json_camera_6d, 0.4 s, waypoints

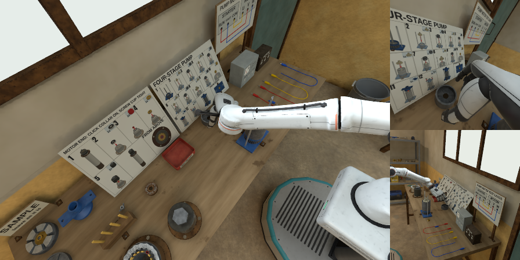R 87 -80 875, -19 32 93, 24 -90 36, 72, tips 21 2 177, 21 130 178, 9 61 106, -14 57 93, -30 55 85. Base. Camera 802, -8 -53 -84
{"arm": {"position": [0.087, -0.080, 0.875], "rotation": [-0.952, -0.289, -0.100, 0.237, -0.903, 0.359], "gripper": 0.072, "thumb": [0.021, 0.002, 0.177], "index": [0.021, 0.130, 0.178], "middle": [0.009, 0.061, 0.106], "ring": [-0.014, 0.057, 0.093], "little": [-0.030, 0.055, 0.085]}, "base": [0.000, 0.000, 0.000]}

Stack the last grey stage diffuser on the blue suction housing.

{"arm": {"position": [0.078, -0.081, 0.918], "rotation": [-0.952, -0.290, -0.100, 0.236, -0.901, 0.363], "gripper": 0.072, "thumb": [0.022, 0.004, 0.177], "index": [0.021, 0.129, 0.178], "middle": [0.009, 0.061, 0.106], "ring": [-0.014, 0.057, 0.093], "little": [-0.030, 0.056, 0.084]}, "base": [0.000, 0.000, 0.000]}
